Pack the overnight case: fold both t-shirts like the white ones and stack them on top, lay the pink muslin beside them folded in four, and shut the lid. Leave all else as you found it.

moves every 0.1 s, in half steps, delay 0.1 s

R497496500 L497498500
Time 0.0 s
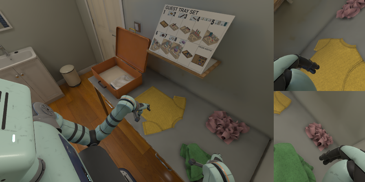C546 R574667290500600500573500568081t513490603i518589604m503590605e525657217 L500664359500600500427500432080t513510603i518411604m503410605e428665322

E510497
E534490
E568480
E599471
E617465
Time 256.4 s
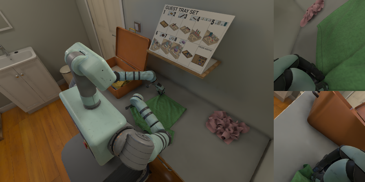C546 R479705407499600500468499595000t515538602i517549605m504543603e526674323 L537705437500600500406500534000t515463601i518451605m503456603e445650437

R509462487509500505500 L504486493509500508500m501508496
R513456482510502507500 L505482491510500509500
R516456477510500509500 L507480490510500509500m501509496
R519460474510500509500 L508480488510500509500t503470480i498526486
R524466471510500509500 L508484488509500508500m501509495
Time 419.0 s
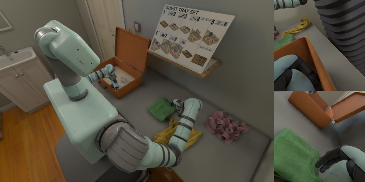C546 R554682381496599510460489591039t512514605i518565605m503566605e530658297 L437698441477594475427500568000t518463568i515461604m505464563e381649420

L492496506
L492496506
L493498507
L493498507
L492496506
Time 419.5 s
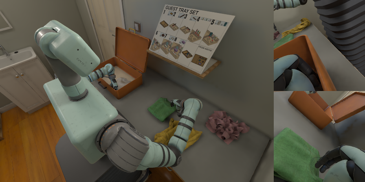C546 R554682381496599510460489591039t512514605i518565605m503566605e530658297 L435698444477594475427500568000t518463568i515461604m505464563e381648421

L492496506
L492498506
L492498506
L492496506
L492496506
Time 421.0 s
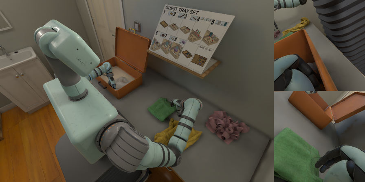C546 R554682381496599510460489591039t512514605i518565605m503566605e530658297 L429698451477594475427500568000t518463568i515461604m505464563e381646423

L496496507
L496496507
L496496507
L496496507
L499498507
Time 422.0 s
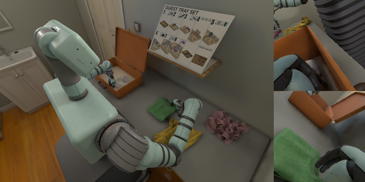C546 R554682381496599510460490591039t512514605i518565605m503566605e530658297 L429698457477594475427500568000t518463568i515461604m505464563e385644426

L510496504
L510496504
L510496504
L509498502
L507498501
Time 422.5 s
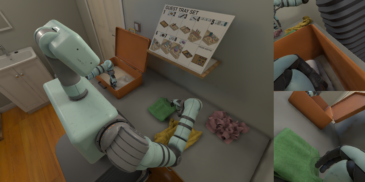C546 R554682381496599510460490591039t512514605i518565605m503566605e530658297 L431698458477594475427500568000t518463568i514460605m505464563e388644428

L506496500
hold
hold
L497478495
L495454493i500501500
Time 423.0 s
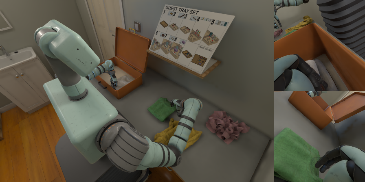C546 R554682381496599510460490591039t512514605i518565605m503566605e530658297 L432698459477594475427500568000t518463568i514460605m505464563e389644428

L503430494504496496500i500501500
L514414496508492488500e465478503
L527410497511492485500e475482504
L538416497511490485500e488484505
L546438493509490487500e500496503
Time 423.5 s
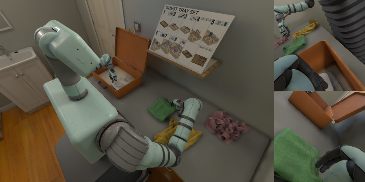C546 R554682381496599510460490591039t512514605i518565605m503566605e530658297 L435680458484597480424501565000t518463568i515460604m505464563e380638429

L548462489508492488500e511508499
L556476480507494490500e521518497
L564482471504496493500
L570488464505496494500
L576490458505496494500
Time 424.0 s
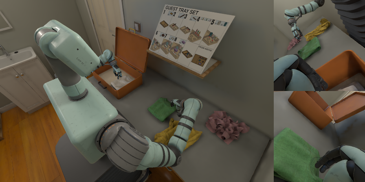C546 R554682381496599510460490591039t512514605i518565605m503566605e530658297 L450670455494599486420504560000t518463568i515460604m505464563e383640429

L581490452504496493500e546528493
L582490450504496493500e553530492
L582492450504496493500e556528489
L582494450505496494500e557526487
L578496452505496494500e557524487
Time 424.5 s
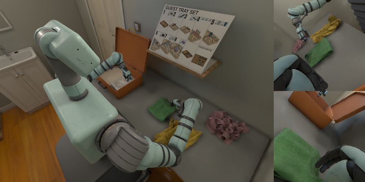C546 R554682381496599510460490591039t512514605i518565605m503566605e530658297 L475668441501600491418506557000t518463568i515460604m505464563e399648427

L574498454504498493500e556522486
L571502457e559518483
L571508459501498496500
L571516459501498496500
L570522458501500496500
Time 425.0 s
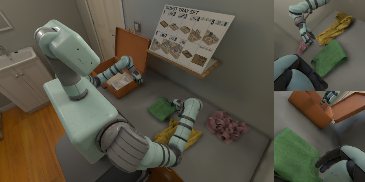C546 R554682381496599510460489591039t512514605i518565605m503566605e530658297 L494669431504600493417507556000t518463568i515460604m505464563e412652423

L569526457501500496500
L564528458501500496500e555518463
L549522469501500496500
L533516478
L516506488
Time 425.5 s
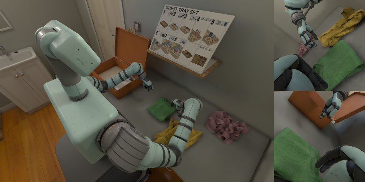C546 R554682380496599510460489591039t512514605i518565605m503566605e530658297 L512677420507600494418510556000t518463568i515460604m505464563e426656415

hold
hold
L497498500
Li500499500
Lt500499507i499492502m500500503
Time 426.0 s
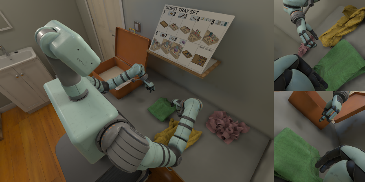C546 R554682380496599510460489591039t512514605i518565605m503566605e530658297 L515678419508600494418510556000t518463568i515460604m505464563e428656414

Lt498507524i499476504m499496518
Lt496527535i500463502m498477536
Lt496543528i502465499m499456537
Lt497539513i502472495m501456523
Lt499525501i502485496m500472508
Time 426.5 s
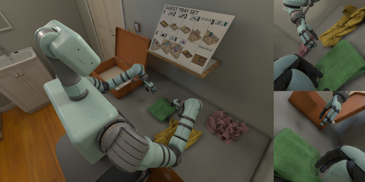C546 R554682380496599510460489591039t512514605i518565605m503566605e530658297 L515678419508600494418510556052t514493604i515422607m504435603e428656414

Lt499512498i503492498m500483500
hold
hold
hold
hold
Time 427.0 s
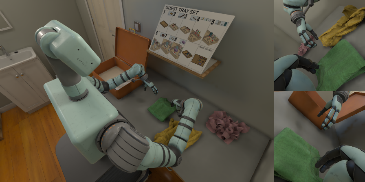C546 R554682380496599510460489591039t512514605i518565605m503566605e530658297 L515678419508600494418510556080t512511603i518410604m504410605e428656414

R497500500t500499500 L501502496t500498501i500502501m500502500
R496502502500498500500t500498500i500501500m500501500 L505506494t500496501i500503501m500503500
R495506503500496500500 L510510492t500493502i500502500m500501500
R495510506500496500500i500502500m500502500 L514514491t501485503i500506502m500503501
R493510507500496500500m500501500 L514516491501502499500t500497500i500504500m500505500
R492508506500496500500t500498500i500502500m500501500 L514516491t500491502i500507502
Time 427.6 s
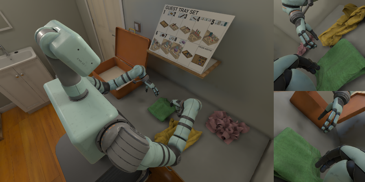C546 R554684382496599510458489590042t512512605i518566605m503567605e529658298 L517681418508600494418510556078t513504605i518414605m504412605e429657413

R493510505500496500500 L514514491t500503499i500500499m500501500
R493510505500496500500m500501500 L512514489500502500500t500500499i500501499m500505500
R495510506i500501500m500501500 L514516488i500502498
R495510506500496500500t501498500i500502500m500502500 L515516489t500499499i500504498
R492508506 L514514491t500497500m500505500
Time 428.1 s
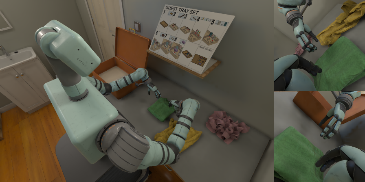C546 R552688384495599509454489588046t512510605i518568605m503568605e528658300 L522686415508599494419510558065t513500605i518423607m504420605e434657410

R492508506500496500500m500502500 L512514489500502497500t500496500i500499499m500505500
R495510506500496500500t500499500i500501500 L512514489t500495500i500503500m500505500e509494502
R495508506500496500500 L514514491i500505500m500505500e509492508
R493506505 L510512495t500496500
R495504503 L507506495500500500500t500492500i500504500m500503500
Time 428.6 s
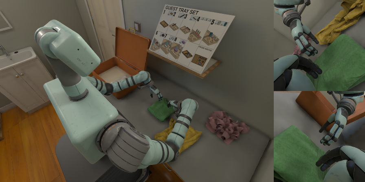C546 R551691385495599509451489587049t513509605i518570605m503570605e528658302 L526691413509599494420511558055t513495605i518427605m504427605e436656410

Lt501480498i500512499m500507499
L500498497t500498500i500502500m500501500
Lt500505500i500497500
hold
hold
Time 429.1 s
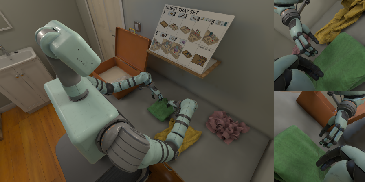C546 R550692386495599509451489587049t513509605i518570605m503570605e528658302 L527692412509599494420511558045t513489605i518432605m504430605e437656409

hold
L497496500
L496496502
hold
hold
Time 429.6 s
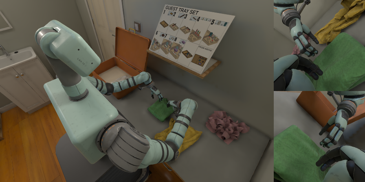C546 R550692386495599509451489587049t513509605i518570605m503570605e528658302 L526692413509599494420511558049t513492604i518430605m504430605e436656409

R499498499500498500500
hold
R497498497t500503500i500498500m500499500 L497500497500502500500t500499500i500501500m500501500
R496502496503498500500t500508500i500495500m500498500 L496502496499502499500
R494508495504496501500t500501500i500499500m500499500 L495508493497504497500
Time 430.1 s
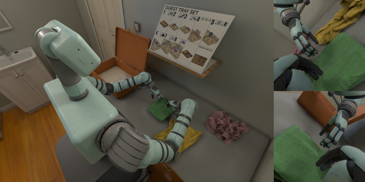C546 R550692386495599509450489586047t513510605i518569605m503570605e528658302 L526693412509599494420511559048t513491604i518430605m504430605e436656409

R491514495506494503500t501513498i500491499m500495499 L494514492497506495500t500489499i500507500m500503500
R491518495506492503500t500501500i500498500m500498500 L494518492497506495500t500498500i500502500m500502500e495500503
R493522496504492504500t500501500i500498500m500495500 L495520490496506496500t500496500i500504500m500505500e496496507
R493524499503494503500t500506499i500495499m500497500 L497524492497506497500t500498500i500502500m500501500e500498503
R492526500t499499500i500499500m500499500 L500526492t501484497i500511498m500505499
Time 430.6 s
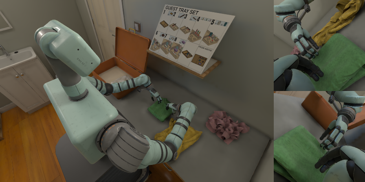C546 R549698385491599513445484582036t513516604i518564605m503565605e526659302 L526698410512599490424516563039t513486604i518435605m504434605e435657409

R493522502501500501500t500503500i500498500m500499500e501500501 L501524493499502499500t500498500i500502500m500501500
R494516500t500496501i500502501e507496498 L501518496t501487497i500509498m500507499e506498500
R497510500e506496500 L500510497t499507501i500496501m499501500e502496504
Rt500497500 Le500496503
Li500494502m500498501
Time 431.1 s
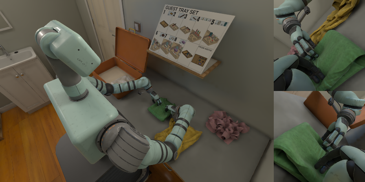C546 R547703386490598514445483582034t513516605i518562605m503564605e526659302 L526703409513599489425517564026t513478603i518441605m503438605e436657409

Ri500501500m500499501 Li500495501m500499501
L499498499
R499498499
hold
Li500498499
Rm501500500
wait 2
R499500499503500500500 L499500499500500497500
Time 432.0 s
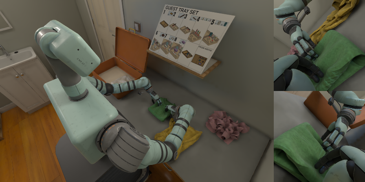C546 R547703386490598514445483582035t513515604i518563605m504563606e526659302 L526703409513599489425517564035t512484604i518436605m503436605e436657409

R499502499506500503500 L499502499497500495500i500500501
R499502499504500504500 L499502499497500495500
R499502499504500504500m499500499 L499504499496498496500
R499504499504500504500 L499504499496500496500
R499506499504500504500 L499506499496500496500i501499500e499498504
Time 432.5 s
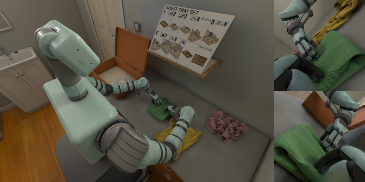C546 R547704385487597519446477581035t513515604i518563605m503563605e526659302 L526704409518597486426523563035t512485604i517437606m503437605e435657408

R497506500 L500508500t501500501
Li501500500
Rm500500501 Lt501500501
Rt501501501 L500508497m500501499
hold
Lt501500500i499500500
Rt500503500i500497500m500497500 Lt501497500i499503500m500503500
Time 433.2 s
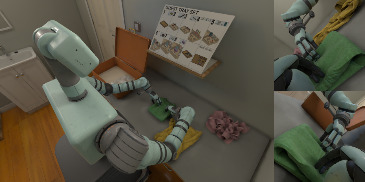C546 R547704385487597520446476581035t512515605i518563605m503563605e526659302 L526703409518597485425524562034t512484605i518437605m503437605e435657410

R496506502t501506499i500496499m500498499 L501508496t501494499i499504499m500501500
R495506503t501516497i500490498m500495499 L503508494t501484497i500510498m500504499
R493506505t503528491i499483495m501491497 Lt503471491i500517495m500508498
Rt503527490i499483495m501490497 L503504494t503472490i500517495m500509498
R494500500t504529485i499479492m501486496 L500500494t503473486i499520492m500512497
R494498500t503522488i500480492m500489497 L498500496t503479489i499519492m500511497
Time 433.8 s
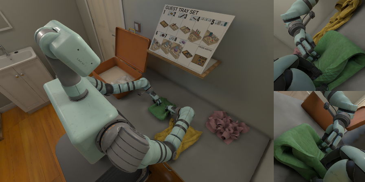C546 R547705387486597520446476580005t514536600i517552603m504554603e525659303 L527704409519597484426524562003t514462599i518449603m503445603e435657409

Rt504522488i501479491m500490497 L498502496t503479488i499520491m501510497
R497500500t505524487i503478491m500490497 L501502496t504479488i501522491m501509498
R497500503t505525485i503478490m500489496 Lt505478487i502523490m501509497
R497500503t505526485i502477489e507496498 L501502496t504477486m500510497e502496507
R496500502t504527484i499476488m501488495 L501502496t504475485i501524489m500510496
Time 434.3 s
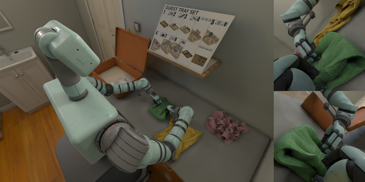C546 R546704387486597520446476580002t513536601i517550604m503551603e525659303 L528704408519597484426525562000t514462600i516449604m504450603e436657408

R496500502 L501502496m500510496
Rm501487495 Lt504474484i500525488m500510496
Rt504528483i499475488
Li500525487m500510495
Rm500487494 Lt504473483
R497502500t505530482i499475487
hold
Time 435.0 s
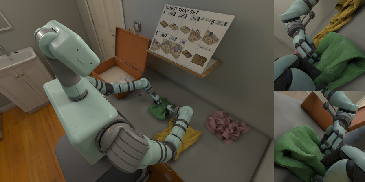C546 R546704388486597520446476580002t513535601i518549605m503549604e526659303 L528704407519597484426525562000t514463601i517450605m502452603e436657409

Rm501487494 Lm502510496
hold
Ri499474486 Li499526487
hold
Rm500486493 Lt503472483m500510495
hold
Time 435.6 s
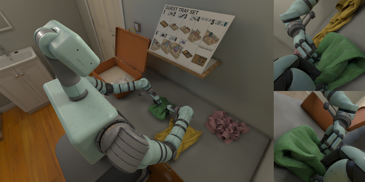C546 R546704388486597520446476580002t514535602i518549605m504549605e526659303 L528704407519597484426525562000t515463601i518450605m504453604e436656409

Lm500511495
Rt505531481m503487494 Lt504471482i499526486
hold
Li499527486
hold
R499498499i498474486 L500500497
R499492499 L500494497
R499484499 L499486499t504470481
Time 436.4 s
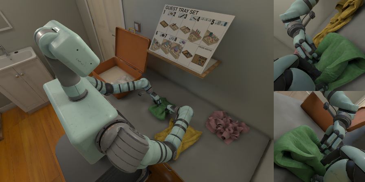C546 R545703388486597520446476580001t514535602i518549605m500548605e526659302 L528703407519597484426524562000t514463602i517450606m503453604e436657410

R499476499t505532480 L499478499m501512494
R497472497i498473486 L497472500i499528485
R498472496 L497470500
R500472497m504487493 L496470499
R499472499t505533480i498473485 L497472497
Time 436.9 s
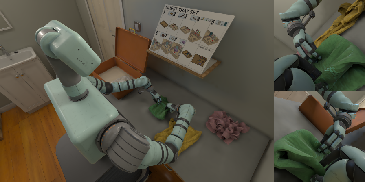C546 R546698387486597520446476581001t513535602i518549606m500548605e527659301 L528698407519597484426524562000t515463602i517450606m505453604e434656411

R499476499m504486494 L499476499
R499482499t505533479m504486493 L500482500
R499488499i498473485 L499490501
Rt505534479m502485492
L499496499
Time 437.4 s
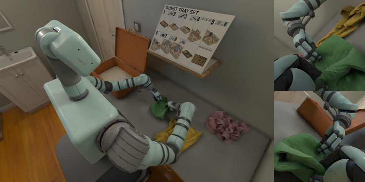C546 R546693387486597520446476581001t514535603i518549606m505548606e528658300 L528693408519597484426524562000t515463602i517450606m505453604e434655413

hold
Rt505534478i498472484
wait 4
R497502497 L496502496
R497508495 L493508496
R494512492 L491512495
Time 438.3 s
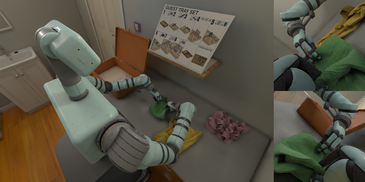C546 R545694387486597520446476580001t513534603i518549606m500547605e528658300 L527694407519597484426524562000t515463602i517450606m505453604e433655413

R493516493 L490516493
R493518493 L491518492
R494518495 L494518495
R494518495 L494518497
R494518495 L494518497
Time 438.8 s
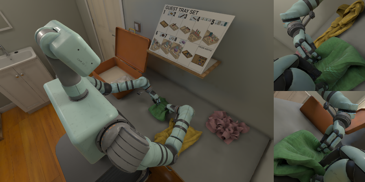C546 R544700386486597520446476580001t513534603i518549606m500547605e526660299 L526699406519597484426524562000t515463602i517450606m505453604e432657411

R496514496 L496514496
R499508499 L497510497
R499502499
hold
hold
hold
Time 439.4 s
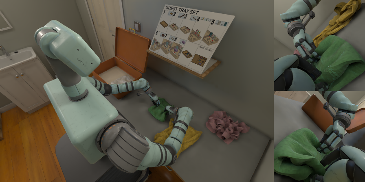C546 R544703385486597520446476580001t513534603i518549606m500547605e525660299 L525703406519597484426524562000t515463602i517450606m505453604e432658410

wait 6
L497498500t503472483i499526486m499511494
Lt502475486i499524488m499510495
L496498502503500500500t501482492i499519492m500507497
L496498502t499497499i500508497m501501499
L496498502t498509502i501500499m501496500
L496498502t498510502m500497500
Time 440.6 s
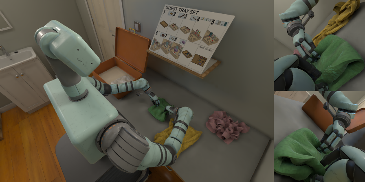C546 R544703385486597520446476580001t513534603i518549606m500547605e525660299 L525703406519597485426524563000t514464603i517450606m504451605e431658410

L496496502501500501500t498514502i501495500m500493500
L495496503t499508501i500496500m500496500
Lt500507500i500494500m500494500
L497498503t500501500i500498500m500498500
L496498504500500503500t500504500i500495500m500495500
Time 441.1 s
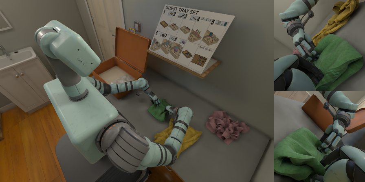C546 R544703385486597520446476580001t513534603i518549606m500547605e525660299 L524703407518597486426523563021t512478604i518444605m504444605e431658411

L495496503t500502500i500497500m500498500
L496496502t500505500i500494500m500495500
L496496502t501502500i500498500m500498500
L496496502t501506500i500495500m500495500
L496498502501500501500t500503500i500498500m500498500
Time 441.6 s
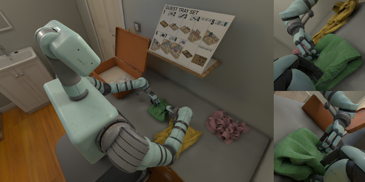C546 R544703385486597520446476580001t513534603i518549606m500547605e525660299 L523702408517598486425522563030t513482605i518439605m504439605e430658411

L496498502t500505500i500496500m500496500
hold
hold
hold
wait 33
L499490499
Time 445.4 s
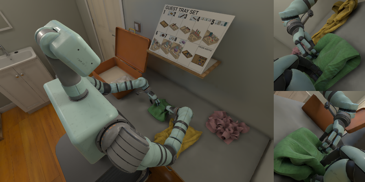C546 R544703385486597520446476580001t513534603i518549606m500547605e525660299 L523703408516598487425521563039t513487605i518435605m504435605e430657412

L501484499501500501500
L504484496503500503500
L504486493503500503500
L505490491503500503500
L507498490
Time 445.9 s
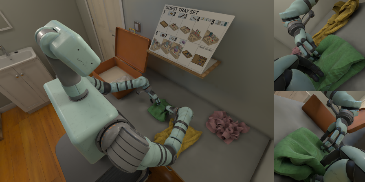C546 R544703385486597520446476580001t513534603i518549606m500547605e525660299 L523700408514598488425519563039t513487605i518435605m504435605e431657412

L505504491
L503508494
L501512496
L500512497
L499510499
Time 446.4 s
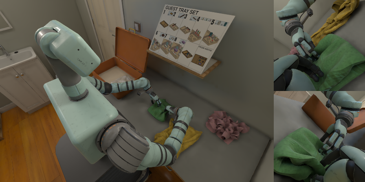C546 R544703385486597520446476580001t513534603i518549606m500547605e525660299 L525702406514598489425518563039t513487605i518435605m504435605e433657411

L497506500
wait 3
Lm500500501
L499502499
L499504499t500501500i499500501
L499506499
Lm500499500
